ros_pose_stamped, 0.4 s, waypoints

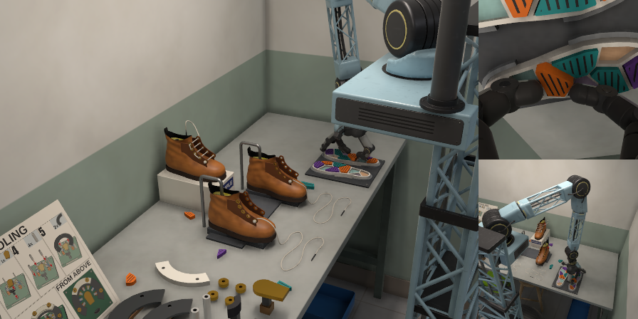R 363 -393 35, -2 -20 -98, 98 -20 2, 27, tips 0 -28 158, 30 112 167, 0 22 159, -30 113 166. Camera -323 1329 945, 51 -74 -45, -83 -55 -3
pose: {position: {x: 0.3627, y: -0.3932, z: 0.0347}, orientation: {x: 0.772, y: 0.628, z: -0.071, w: 0.072}}
gripper: {position: 0.0266}
thumb: {thumb_x: 0.0000, thumb_y: -0.0280, thumb_z: 0.1577}
index: {index_x: 0.0303, index_y: 0.1124, index_z: 0.1666}
middle: {middle_x: 0.0000, middle_y: 0.0219, middle_z: 0.1592}
ring: {ring_x: -0.0303, ring_y: 0.1130, ring_z: 0.1660}

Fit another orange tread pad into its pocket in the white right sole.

pose: {position: {x: 0.3604, y: -0.3930, z: 0.0422}, orientation: {x: 0.806, y: 0.589, z: -0.045, w: 0.044}}
gripper: {position: 0.0233}
thumb: {thumb_x: 0.0000, thumb_y: -0.0258, thumb_z: 0.1571}
index: {index_x: 0.0303, index_y: 0.1125, index_z: 0.1665}
middle: {middle_x: 0.0000, middle_y: 0.0200, middle_z: 0.1585}
ring: {ring_x: -0.0303, ring_y: 0.1131, ring_z: 0.1659}
